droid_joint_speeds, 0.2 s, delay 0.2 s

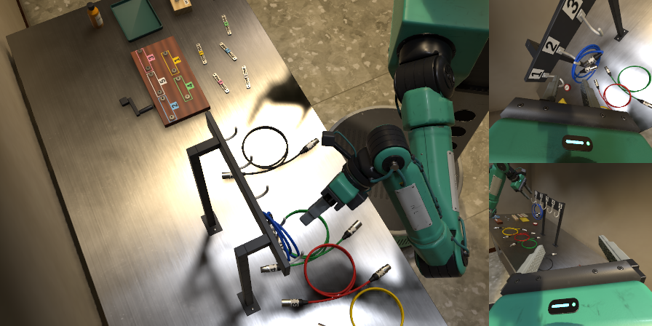R joints 56 17 -13 128 -99 77 -19, 465 -34 477, 25 96 -12, 89 -17 43, 110. L joints -36 68 98 126 71 -114 -34, 289 649 418, 58 44 -69, -26 -70 -66, 43. Torso joints 652. Camera 297 1076 1505, 12 -43 -90, -98 -18 -4

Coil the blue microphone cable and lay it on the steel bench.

[-0.01, 0.00, 0.00, 0.00, 0.00, 0.00, 0.00, 0.00, -0.03, -0.04, 0.03, 0.02, 0.01, 0.03, 0.05, 0.61, 0.003]
